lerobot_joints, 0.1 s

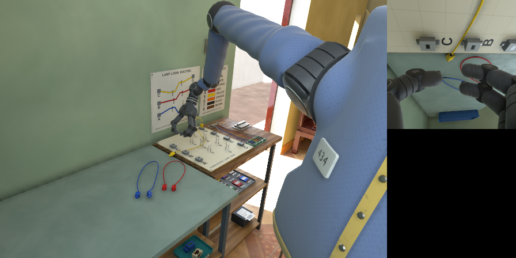R joints 139 69 118 68 61 47 9, 338 -974 102, 33 45 -83, -69 72 11, 26, tips 0 -25 159, 15 23 160, -15 23 160. Torso joints 742. Base. Camera 399 287 684, -10 -91 -40, -100 9 5
{"j1.pos": 139.4, "j2.pos": 69.1, "j3.pos": 118.3, "j4.pos": 68.0, "j5.pos": 61.4, "j6.pos": 47.5, "j7.pos": 9.0, "grip.pos": 17, "thumb_x.pos": 0.0, "thumb_y.pos": -25.1, "thumb_z.pos": 158.6, "index_x.pos": 15.2, "index_y.pos": 23.3, "index_z.pos": 159.9, "middle_x.pos": -15.2, "middle_y.pos": 23.1, "middle_z.pos": 160.0, "t1.pos": 741.9, "forward.pos": 0.0, "left.pos": 0.0, "turn_left.pos": 0.0}

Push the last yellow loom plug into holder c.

{"j1.pos": 134.9, "j2.pos": 67.2, "j3.pos": 123.4, "j4.pos": 71.0, "j5.pos": 54.6, "j6.pos": 46.2, "j7.pos": 10.1, "grip.pos": 17, "thumb_x.pos": 0.0, "thumb_y.pos": -25.3, "thumb_z.pos": 158.6, "index_x.pos": 15.2, "index_y.pos": 23.3, "index_z.pos": 159.8, "middle_x.pos": -15.2, "middle_y.pos": 23.1, "middle_z.pos": 160.0, "t1.pos": 741.9, "forward.pos": -0.1, "left.pos": 0.0, "turn_left.pos": 0.0}
